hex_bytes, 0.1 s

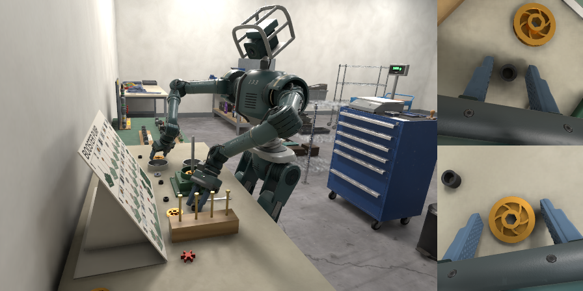R -306 506 1421, -41 81 43, 71 0 70, 74. L -67 505 899, -40 81 -43, -73 0 69, 42. Base. Camera 523, 1 29 96, 100 -4 0

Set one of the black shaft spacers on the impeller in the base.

80080080080080080053C800800800800800800FB9800800800
